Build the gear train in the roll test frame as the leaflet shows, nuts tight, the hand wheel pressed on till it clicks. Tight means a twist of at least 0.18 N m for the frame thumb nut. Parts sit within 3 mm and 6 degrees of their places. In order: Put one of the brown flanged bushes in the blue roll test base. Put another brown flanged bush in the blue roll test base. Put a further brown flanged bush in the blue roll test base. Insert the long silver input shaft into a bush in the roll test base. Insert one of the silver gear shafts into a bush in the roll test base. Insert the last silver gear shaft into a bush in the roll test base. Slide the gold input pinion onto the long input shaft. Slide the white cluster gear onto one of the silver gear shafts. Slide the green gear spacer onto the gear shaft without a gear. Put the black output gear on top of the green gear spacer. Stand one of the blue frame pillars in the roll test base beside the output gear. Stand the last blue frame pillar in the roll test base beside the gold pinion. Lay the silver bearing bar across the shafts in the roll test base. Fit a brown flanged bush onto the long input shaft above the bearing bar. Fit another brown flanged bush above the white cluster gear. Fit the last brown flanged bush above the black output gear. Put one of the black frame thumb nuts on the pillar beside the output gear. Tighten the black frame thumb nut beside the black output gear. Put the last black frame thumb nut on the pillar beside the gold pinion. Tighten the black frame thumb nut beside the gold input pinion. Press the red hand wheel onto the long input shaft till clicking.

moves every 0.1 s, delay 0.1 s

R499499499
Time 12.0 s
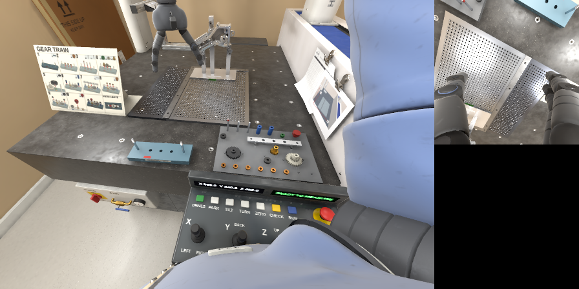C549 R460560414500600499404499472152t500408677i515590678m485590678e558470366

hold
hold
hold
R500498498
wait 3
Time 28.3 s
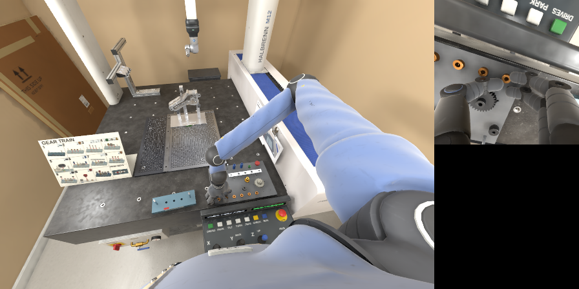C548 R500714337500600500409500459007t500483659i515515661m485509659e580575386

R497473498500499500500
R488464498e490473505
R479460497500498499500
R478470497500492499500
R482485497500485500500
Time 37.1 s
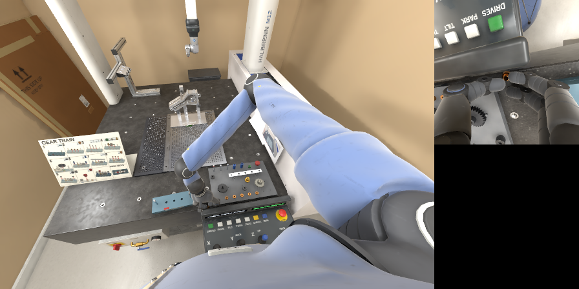C548 R486717330518598501402517512002t500486659i515512660m485509659e539576388

Ri500496499
hold
hold
hold
hold
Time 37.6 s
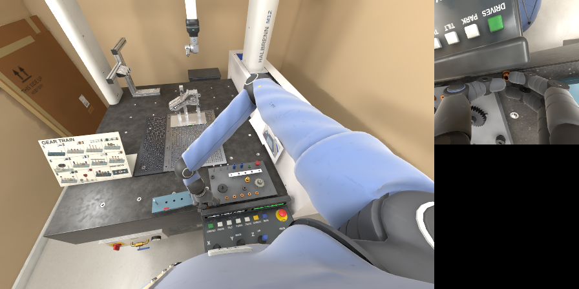C548 R486717330518598501402517512001t500487659i515512660m485507658e539576388

R500500499
hold
hold
hold
R499499504
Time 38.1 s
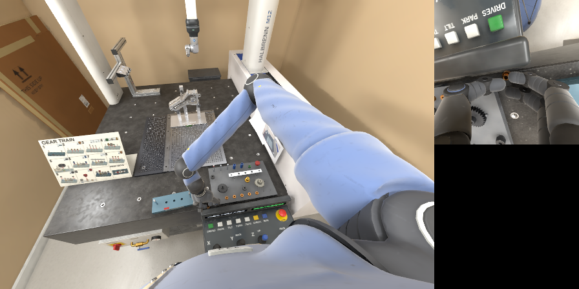C548 R486717330518598501402517512001t500487659i515512660m485507658e539576388

R498498508
R497497511
R497498512i500497499e503493501
R497498512i500498499m500499500
R497498510t500501500
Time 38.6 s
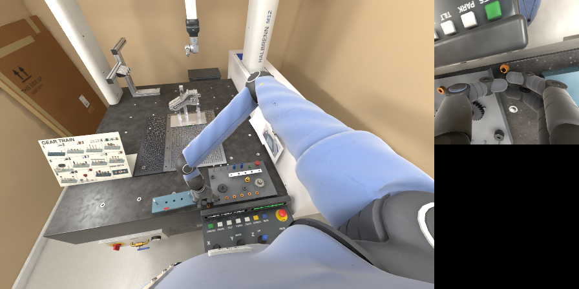C548 R485717335518598501402518512000t500490657i515508659m485507658e540574389

R498498505
R499499501t500501500i500499500m500499500
Rt500501500
R500497498
R500493495501499500500t500497501i500503501m500503501
R501491491502498500500t500493501i500508501m500508501
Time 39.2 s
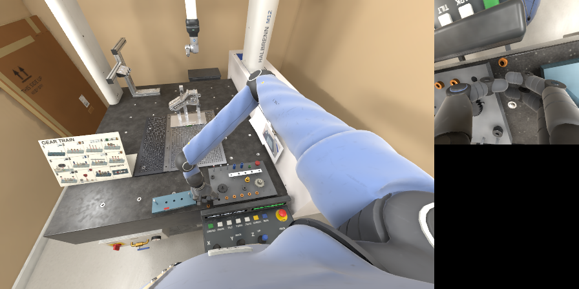C548 R485716337518598501402517512000t500491657i515507659m485506658e541572389

R502494486503496499500t500491501i500510501m500510501
R502498484504495499500t500493501m500508501
R501502486503496499500
R501504492502498499500
R501506496
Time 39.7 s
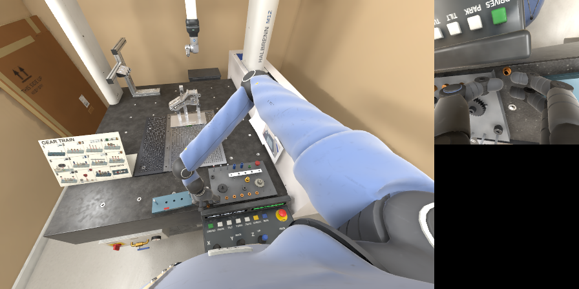C548 R486715332518598507402518507013t500482658i515517660m485516660e535573389

R500506498
hold
hold
hold
hold
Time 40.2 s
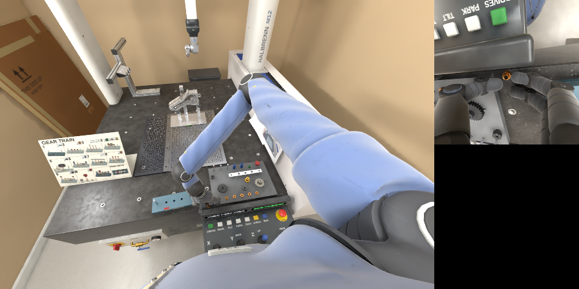C548 R486717331518598507402518506014t500481659i515517660m485517660e534575388

hold
R500499499
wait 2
R500500496
R500500494
hold
R500499498
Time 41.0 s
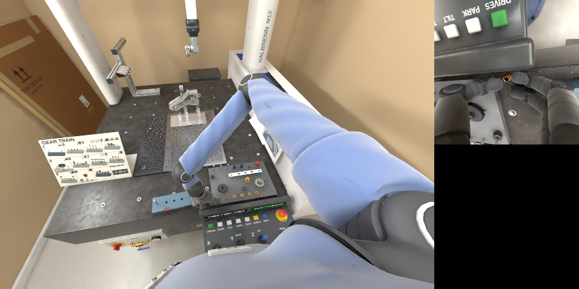C548 R486717330518598507402518506013t500481658i515517660m485517660e534576388

Rt500505500i500496500m500496500
Ri500495500m500495500
Rt500505500i500495500m500495500
Rt500499500i500499500m500495500
Rm500495500
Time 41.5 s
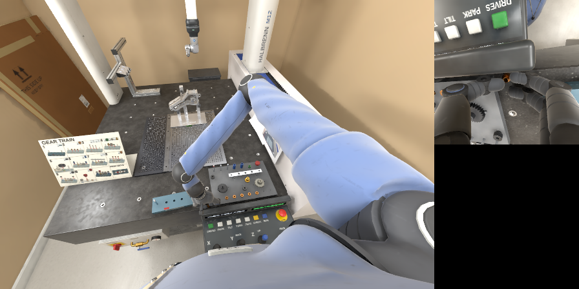C548 R487717330518598507402518506007t500485659i515515661m485513660e534576388

Ri500500499m500495500
Rt500502499i500498499m500500499
Rt500504499i500497499m500500499
Rt500504499i500497499
R499499501500497501500t500501501i500499501m500498501
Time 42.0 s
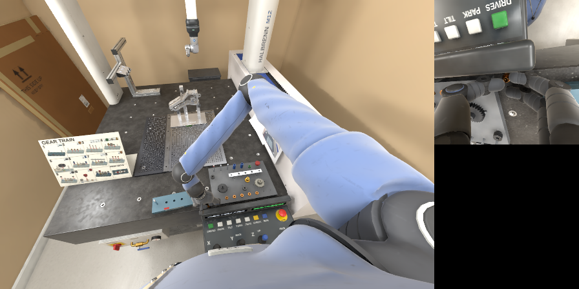C548 R487717330518598507402518506003t500486658i515513660m485509659e534576388

R498499503501493501500t500501499i500499499m500499500e503495502
R498499506501488502500t500502499i500498499
R497499508501485502500t500502498
R497499509502484502500t500503499i500497499m500499500
R497499509502484502500
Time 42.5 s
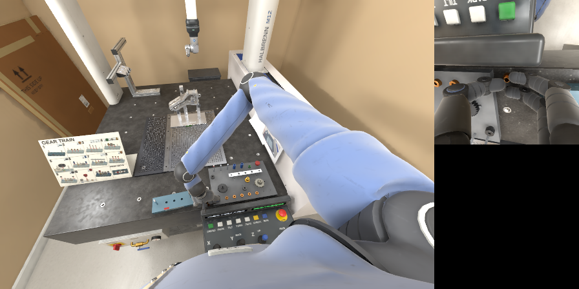C548 R486717333514598511402516491002t500486658i515513660m485507659e535574388

R497499508502483502500e517504501
R497499508502483503500i500496499e527511500
R497499507501482503500m500499499e529508501
R496499508500482502500e532509501
R495499508499482502500e538513499
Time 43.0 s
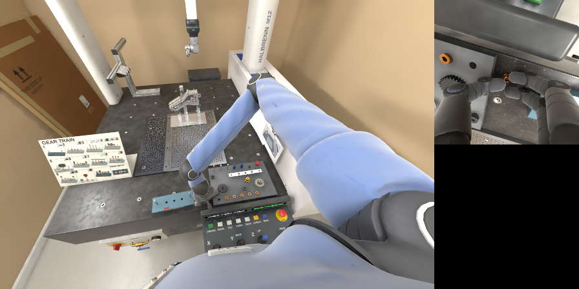C548 R484717338506598517409512461001t500487659i515513660m485506659e543575389

R496500507499483502500e535509499
R496500506499484502500
R496499505500486502500
R496499503500489502500
R498499502500493502500
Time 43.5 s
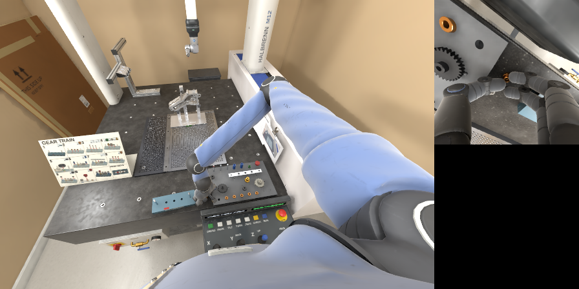C548 R482717342498599515425509435000t500487659i515513660m485506659e556578389

hold
hold
hold
hold
hold
R499496500499498501500
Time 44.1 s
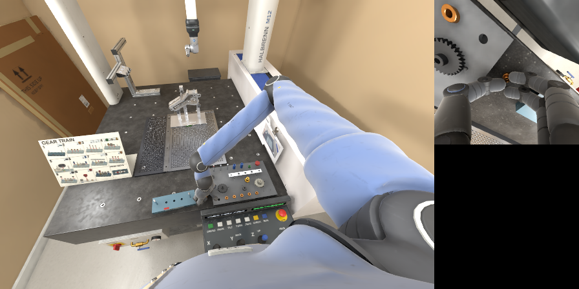C548 R482717343496599515429507430000t500487659i515513661m485506659e559578389

R499493502498497502500
R499492503498497502500
R499493504498497502500
R497495505498495502500
R496496507498491501500
